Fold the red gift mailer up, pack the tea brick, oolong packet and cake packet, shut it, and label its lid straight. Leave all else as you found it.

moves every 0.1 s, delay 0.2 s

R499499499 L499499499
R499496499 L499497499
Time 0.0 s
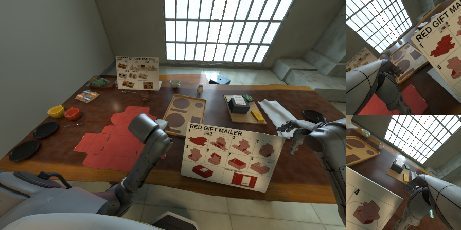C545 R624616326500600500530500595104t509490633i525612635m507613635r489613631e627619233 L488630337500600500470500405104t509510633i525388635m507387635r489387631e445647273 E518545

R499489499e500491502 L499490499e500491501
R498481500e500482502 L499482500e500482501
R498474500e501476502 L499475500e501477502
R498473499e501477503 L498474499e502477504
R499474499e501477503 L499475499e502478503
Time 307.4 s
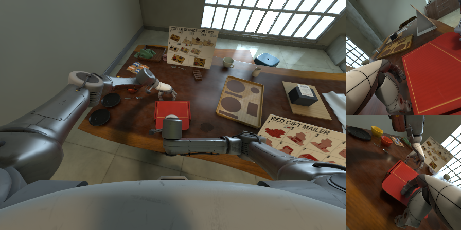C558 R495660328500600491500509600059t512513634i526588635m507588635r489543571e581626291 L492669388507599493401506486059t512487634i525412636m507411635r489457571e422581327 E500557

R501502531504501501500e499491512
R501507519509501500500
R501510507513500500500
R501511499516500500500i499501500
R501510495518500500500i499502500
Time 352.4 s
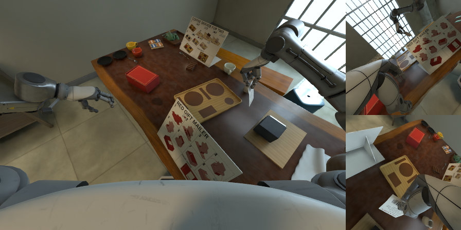C558 R596611363537588471431548555000t517543633i518553634m507548568r488547560e637573291 L418620336515599507411517458060t512487634i526411635m507411635r489457571e349533260 E500557

R474503505500481499500t506534481
R475502504500482499500t506534481
R475502503500482499500t506534481
R475502503500481499500t506534481
R475503504500481499500t506534481
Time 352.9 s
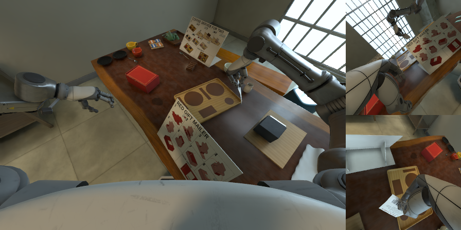C558 R582613367547587484418550527000t517543633i518553634m507548568r488547560e629575300 L418620336515599507411517458060t512487634i526411635m507411635r489457571e349533259 E500557

R475503504500481499500t506534481
R475502504500481499500t506534481e483497517
R476502504500481498500t506534481e486489517
R476502503500481498500t506534481e485491516
R476502503501481499500t506534481e483497515
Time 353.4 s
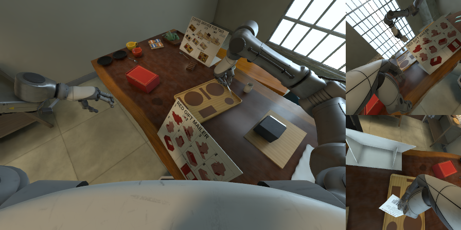C558 R569614370552585502415552497000t517543633i518553634m507548568r488547560e621575308 L418620336515599507411517458060t512487634i526411635m507411635r489457571e349533259 E500557

R476503503501481499500t506534481
R477503504501481498500t506534481
R477503504501481498500t506534481
R479502503501483498500t506534481
R488501501500490499500t506534481i506474485
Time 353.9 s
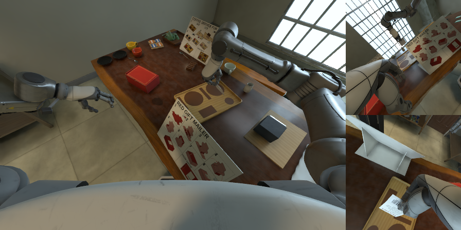C558 R556616374551583522423556468000t517543633i518553634m507548568r488547560e612572316 L418620336515599507411517458060t512487634i526411635m507411635r489457571e349532259 E500557

Rt506534481
R501499498t506534481
Rt506534481
R501499499t506534481
Rt506534481 B501503499
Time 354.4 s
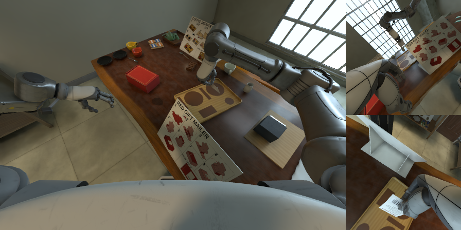C558 R551616375549582528429557459000t517543633i518553634m507548568r488547560e608572319 L418620336515599507411517458060t512487634i526411635m507411635r489457571e349532259 E500557

Rt506534481 B503508496
Rt506534481 B506514492
Rt506534481 B508520489
Rt506534481 B510526487
Rt506534481 B513531484
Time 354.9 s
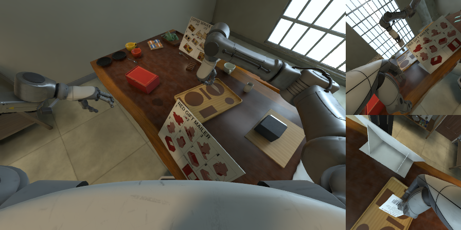C558 R550616375549582528429557459000t517543633i518553634m507548568r488547560e608572319 L417620336515599507411517458060t512487634i526411635m507411635r489457571e349533259 E500557

Rt506534481 B515536481
Rt506534481 B517541479
Rt506534481 B519546477
Rt506534481 B521550474
Rt506534481 B523553472
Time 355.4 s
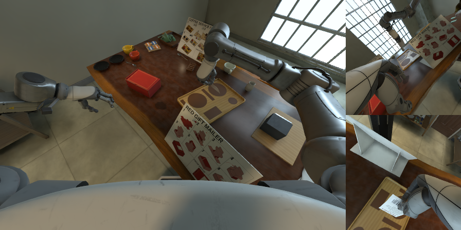C558 R550616375549582528429557459000t517543633i518553634m507548568r488547560e609572319 L417620336515599507411517458060t512487634i526411635m507411635r489457571e351533257 E500557

Rt506534481 B524557470
Rt506534481 B525560469
Rt506534481 B527562467
Rt506534481 B528564466
Rt506534481 B529567465
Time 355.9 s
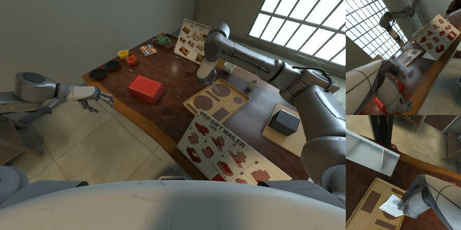C558 R551616375549582528429557459000t517543633i518553634m507548568r488547560e610572319 L418620336515599507411517458060t512487634i526411635m507411635r489457571e352533256 E500557

Rt506534481 B529568465
Rt506534481 B529568465
Rt506534481 B530569464
Rt506534481 B530569464
Rt506535481 B529568465
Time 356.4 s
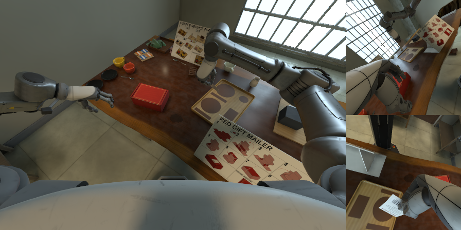C558 R551616375549582528429557459000t517543633i518553634m507548568r488547560e610572319 L418620336515599507411517458060t512487634i526411635m507411635r489457571e352533256 E500557

Rt506535481 B529567465
Rt506534481 B528565466
Rt506534481 B527563467
Rt506535481 B526561468
Rt506535481 B525558470
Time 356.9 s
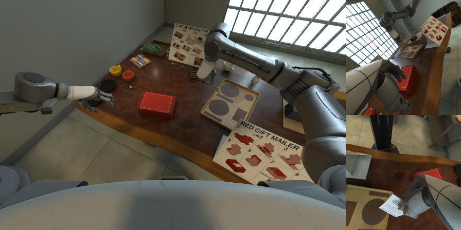C558 R551616375549582528429557459000t517543633i518553634m507548568r488547560e611572319 L418620336515599507411517458060t512487634i526411635m507411635r489457571e352532256 E500557

Rt506535481 B523554472
Rt506535481 B521550474
Rt506535481 B519547475
Rt506535481 B518542478
Rt506535481 B516538481
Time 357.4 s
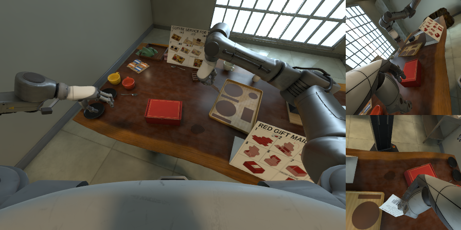C558 R551616375549582528429557459000t517543633i518553634m507548568r488547560e610572319 L418620336515599507411517458060t512487634i526411635m507411635r489457571e352532257 E500557

Rt506535481 B513532484
Rt506535481 B511527486
Rt506535481 B509521489
Rt506535481i505474486 B506516491
Rt506535481 B504510494
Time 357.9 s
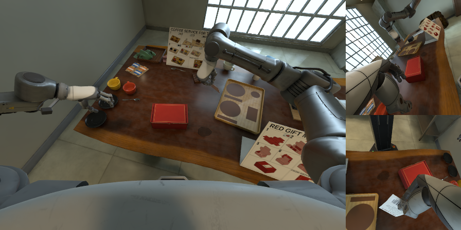C558 R551616374549582528429557459000t517543633i518553634m507548568r488547560e610572318 L418620336515599507411517458060t512487634i526411635m507411635r489457571e351532258 E500557

Rt506535481
Rt506534481
Rt506534481i505473485
hold
hold
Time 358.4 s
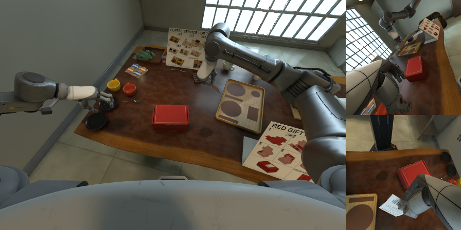C558 R551616375549582528429557459000t518544633i519554635m507548568r488547560e608572319 L418620336515599507411517458060t512487634i526411635m507411635r489457571e349532259 E500557

hold
Lt501493501i500491500m500496501r500500501
Lt505467500i501474496m500483501r500503514
Lt511440491i502450483m499457498r497478549
Lt515422471i502450476m498440484r493423554
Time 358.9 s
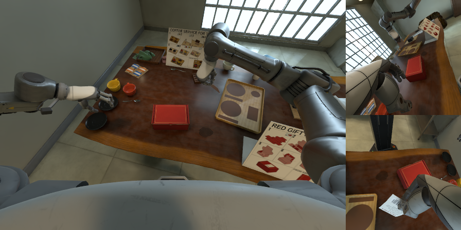C558 R551616375549582528429557459000t518544633i519554635m507548568r488547560e608572319 L418620336515599507411517458060t513484634i526406635m507409636r489457572e349532259 E500557

Lt514437466i502463476m498448479r492390520
Rt507533481i505474485 Lt508466477i501483485
Lt503490491i501493493m499490491
Rt507532481i505475486 Lt500501500i497506506m499504503r500492494
Ri505476486 Lt498512501i490538526m499538518r501521513
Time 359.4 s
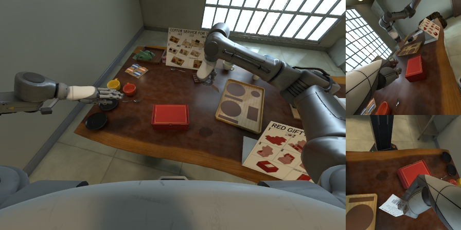C558 R551616375549582528429557459000t518544633i519553634m507548568r488547560e608572319 L418620336515599507411517458038t529399605i529348608m505341617r481352614e349532259 E500557

Rt507531481 Lt496529495i489573531m500591506r504572516
Rt507530481i506478487 Lt494547487i493584519m502601468r507601481
Lt495543483i499566502m503570447r507579451
Rt507529481i506479488 Li502537496m502524458r504536446
Rt506528482i505480489 Lt499508493i501513497m501504484
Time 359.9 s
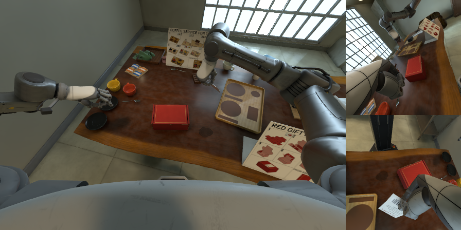C558 R551616375549582528429557459000t518544632i518553634m507548568r488547560e608572319 L418620336515599507411517458000t525425602i517411639m504429623r485420626e349532259 E500557

Ri505481489 Lt500504498i501503499m500500495
R500500498500499500500i505479489 L503500500i500502499m500500498
R491504494501493499500t506529484 L515507507500503500500i500499500
R480509489503487497500t506529485i505477488 L530515515500507499500i500498501
R474513487504484496500i506475487 L538520520501509498500i500498501
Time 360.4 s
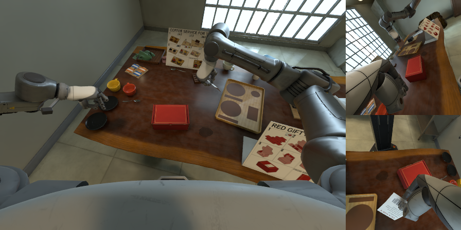C558 R550617374549582529429557458000t518544630i518554633m507548568r488547560e608572319 L419620337515599507411517458000t523452587i519450634m507453580r489456572e349533260 E500557

R472513486504482496500i506474487 L539521522501509498500
R473512485504482497500t506529485 L538520520501509499500
R474511485504483497500t506530485i506473486 L539519519501509499500
R475512485504483497500 L540519519501509499500
R474512486504482497500i506472485 L539520520501509498500
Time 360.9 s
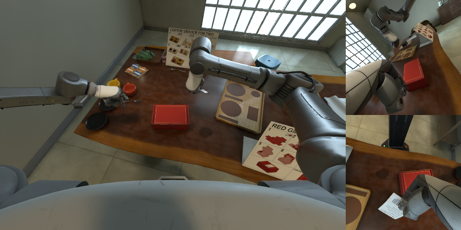C558 R536623368542576549449565443000t518545631i518554634m507548568r488547560e602576321 L438632347519598504406520473000t523452587i519448635m507453580r489456572e355546280 E500557

R474513486504482498500 L539521521501509498500
R474513486504483498500i506471484 L539521520501509499500
R474512486505483499500t505531484 L539520520501509499500
R475512486505483499500t505531484 L537518519501508499500
R475512486505482499500t505531484 L524511512502505499500
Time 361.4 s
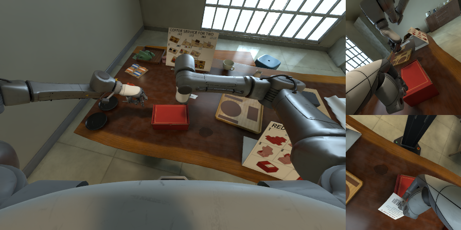C558 R520630362527570566473571436000t518545632i518555635m507548568r488547560e594581323 L459643359523597501403523490000t523452587i519448635m507453580r489456572e369560300 E500557

R475512486505482499500t505531484i506470484 L510504504
R474512486505482499500t505531484 L500499499501500500500
R475512486504483499500t505531483i506470483
R485507491503489500500t505531483
R496502497t505531483
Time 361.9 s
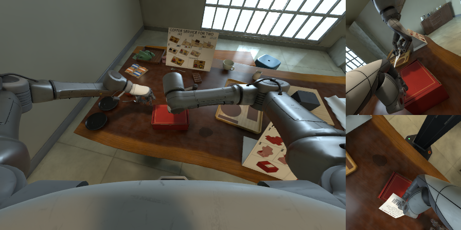C558 R505637356505563578496578437000t518545632i518555635m507548568r488547560e586584324 L467648363524597501403524497000t523452587i519448635m507453580r489456572e378567308 E500557

R501500499t505531483
Rt505531483
Rt505531483
Rt505531483
Rt505531483
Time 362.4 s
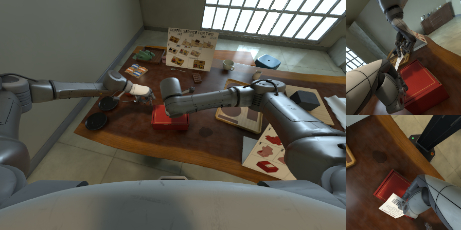C558 R502638355500561579500579439000t518545632i518554635m507548568r488547560e584585324 L467648363524597501403524497000t523452587i519448635m507453580r489456572e378567308 E500557

Rt505531483 L502498499
Rt505531483
Rt505531483
Rt505531483
Rt505531483
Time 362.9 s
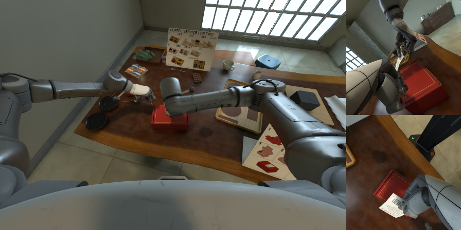C558 R502638355500562579499579438000t518545632i518554635m507548568r488547560e584585324 L467647363524597501403524497000t523452587i519448635m507453580r489456572e378567308 E500557

R500505497t505531483
R499516492t505531483
R498523489t505531483
R498523490t505531484i506470483
R500521493t505531484
R501517497t505531484
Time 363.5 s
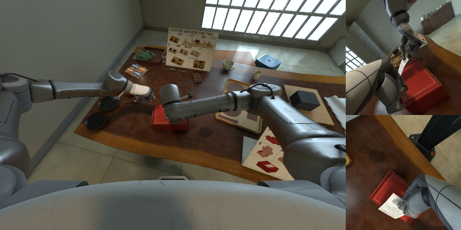C558 R501645352500562579500579438000t518545632i518554635m507548568r488547560e583589322 L467647363524597501403524497000t523452587i519448635m507453580r489456572e378567308 E500557

R501515496t505531483
R500513494t505531483
R501511492t505531483
R501510492t505531483
R501510493t505531483
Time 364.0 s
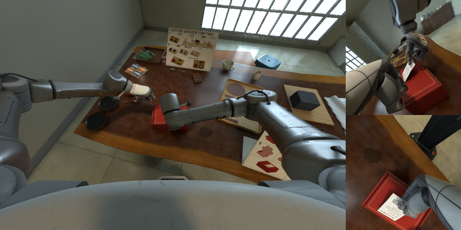C558 R501654349500562579499579438000t518545632i518554635m507548568r488547560e583594320 L467647363524597501403524497000t523452587i519448635m507453580r489456572e378567308 E500557

R501510495t505531484
R501508496t505531484
R501504498t505531484
Rt505531484
Rt505531484
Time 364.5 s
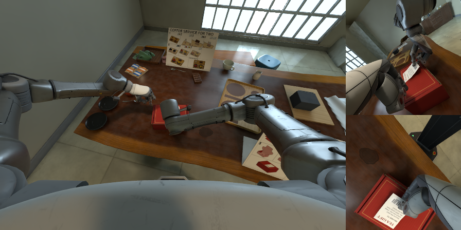C558 R501659347500562579499579438000t518545632i518554635m507548568r488547560e583598318 L467647363524597501403524497000t523452587i519448635m507453580r489456572e378567308 E500557

Rt505531484
Rt505531484
Rt505531484
R502499499t505531483
Rt505531483
Rt505531484
Rt505531484
Rt505531484
Rt504531483 L503500499
Rt504531483 L521503502
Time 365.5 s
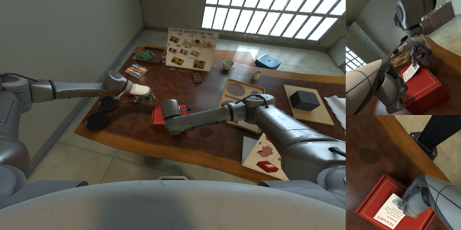C558 R502660347500562579499579438000t518545633i518554635m507548568r488547560e583598318 L467647363524597501403524497000t523452587i519448635m507453580r489456572e378567308 E500557

Rt504531484 L543508505
R502500500t504531484 L555512507
Rt504531484 L555514507
Rt504531483 L551516505
Rt504531483i506470482 L544519502
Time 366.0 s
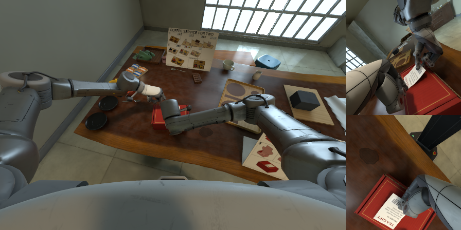C558 R502660347500562579499579438000t518545633i518554635m507548568r488547560e583598317 L484652366524597500403524497000t523452587i519448635m507453580r489456572e388571315 E500557

Rt504531484 L531520500
Rt504531484 L518518500
Rt504531484 L508516499
Rt504531484 L503513499
Rt504531484 L500508499
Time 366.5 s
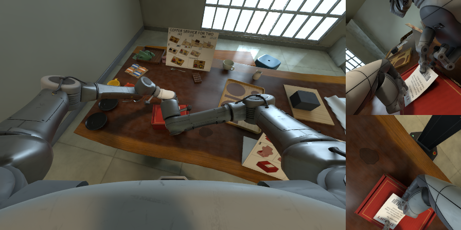C558 R501660347500562579499579438000t518545633i518554635m507548568r488547560e583598317 L501662367524597500403524497000t523452587i519448635m507453580r489456572e405580321 E500557

Rt504531484
Rt504531484 Li499499500
Rt504531484
R500499499499500499500t504525488i505475487
R500498502493500499500t501510496i501490496 Li499498501
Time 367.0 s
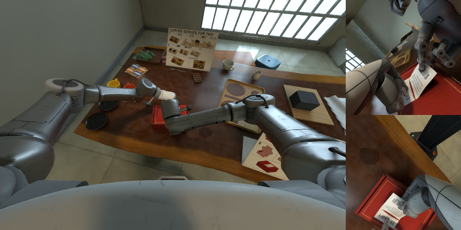C558 R502660348500561579499579439000t518545633i518554635m507548568r488547560e583598318 L502664368525597501403525497000t523452587i519449634m507453580r489456572e406583321 E500557

R500497505486500500500t500499500i500501500 L499505498i499497501
R500496506483500500500e497490507 L498506495i499498501
R500497506482500500500t500499500i500501500 L496506491i500499500
R500497500483500500500 L495507488i500501500
R500497495484500501500t500498500i500502500 L495506487i500501500
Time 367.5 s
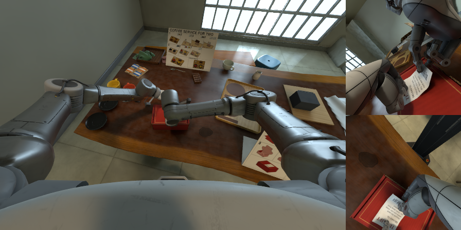C558 R502659349501576565500565424000t517543633i518556635m507548568r488547560e582595320 L501664368525597501403525497000t523452587i518447635m507453580r489456572e406583321 E500557

R500497494490500501500t499493500i499509500m500500502r500499503 L494506486
R500498497496500500500t498490501i498512500m500497505r500499505 L494507487i500504499
Rt499493501i498513500m500499507r500499506 L495506491
Rt499497501i498510500m500500504r500499506 Li501506498
Rt500500501i499508500m500500503r501499505
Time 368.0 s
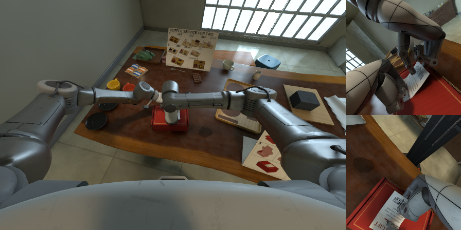C558 R501659347500587550500550413005t516535633i517564635m507547571r489546564e580592322 L499664363525597501403525497000t523452587i518444636m507453580r489456572e401583319 E500557

Rm500500502r501498504
Rt500501500i500498500m500500502 Li501506498
Ri500495501m500500502r500499502
R500500500m500500502 Li501507498
Ri500496500m500500502 Li501508498
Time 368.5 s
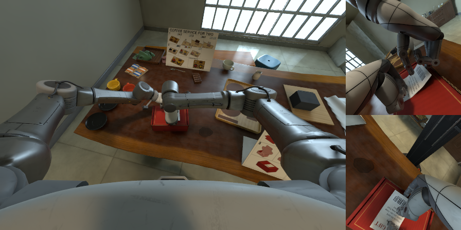C558 R501659347500587550500550413010t516534634i516572635m507547576r489543571e580592322 L499664363525597501403525497000t523452587i518444636m507453580r489456572e401582319 E500557

R500500500m499500502 Li501508497
Rm499500502 Li502511496
Rm500500502 Li502510497
L498507497i503515495
R500499498499500500500 L498508497i502514495
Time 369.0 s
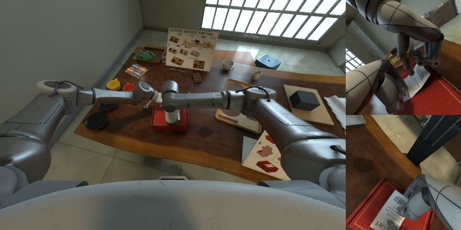C558 R501659347500587550500550413007t516534634i516567635m507546579r489543572e580592322 L499664362525597501403525497000t523452587i518444636m507453580r489456572e401582318 E500557

R500499497496500500500 L498509497
R500500495494500500500 L497510497
R500500494495500500500
R500500494497500500500
R500500493498500500500 Li502509496
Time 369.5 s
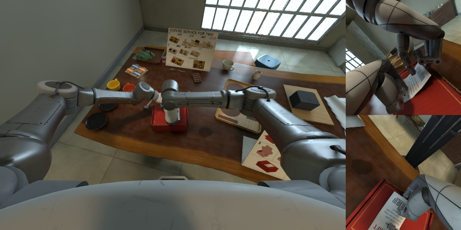C558 R501660346500589545500545411007t516534634i516567635m507547580r489543572e579592322 L499664363526597501403526497000t523452587i518448634m507453580r489456572e401583319 E500557

R500500492498500500500
R500500492498500500500 Li502510496
R500500494498500500500
Li501509496
R499499499
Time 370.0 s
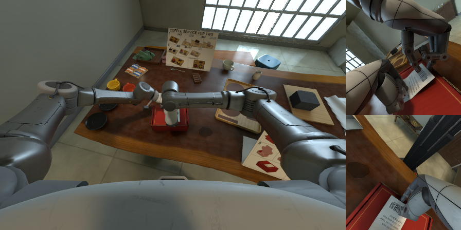C558 R501660342500591541500541409007t516534634i516567635m507547580r489543572e580593322 L499664363526597501403526497000t522453587i519449634m507453580r489456572e401583319 E500557

hold
hold
hold
R505492493502500500500
R512483486503500500500
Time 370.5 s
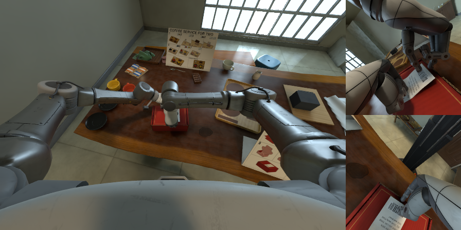C558 R501660341500591541500541409007t516534634i516567635m507547580r489543572e580593322 L499664363526597501403526497000t522453587i519450634m507453580r489456572e401583319 E500557

R523477484504500500500 L498506495
R533473487503500500500 L500504492
R540472490503500500500 L502503488i501505498
R544472492503500499500 L503502484500500501500i500503499
R547473495 L503502480i499500500
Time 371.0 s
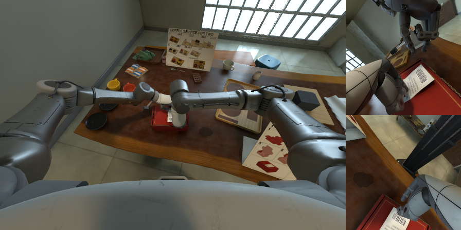C558 R512649335499589546500546411007t516534634i516567635m507547580r489543572e591589320 L500664361525597501403525497000t522454587i519453633m507453580r489456572e401582319 E500557

R547474500 L503502478i499500500
R547476506 L502502478
R547478511 L500501478i500499500
R546480516499500500500 L499501478i500501499
R542482517 L500500479
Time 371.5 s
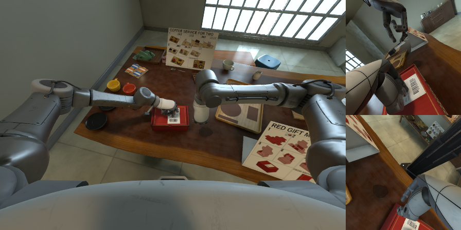C558 R537635335499588548500548412007t516534634i516567635m507547580r489543572e614576313 L501664351524597501403524496000t522453587i519453633m507453580r489456572e398581318 E500557

R526489511499501499500 L500500486i499498501
R510496504 Li499496501
Li499495502
Li500498501
Li500498501
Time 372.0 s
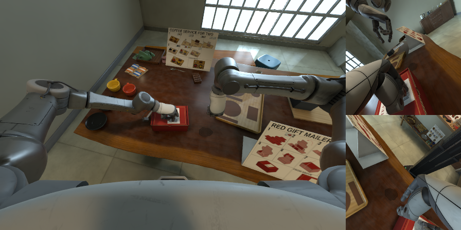C558 R551630341500588547500547412007t516534634i517567635m507547580r489543572e626566306 L501664345524597501403524497000t522453587i519452633m507453580r489456572e395580317 E500557

Li499497501
L500500499i499497501
Li499496501
hold
R499499498
Li499496501
hold
Rt500496500i500504500 L506499499
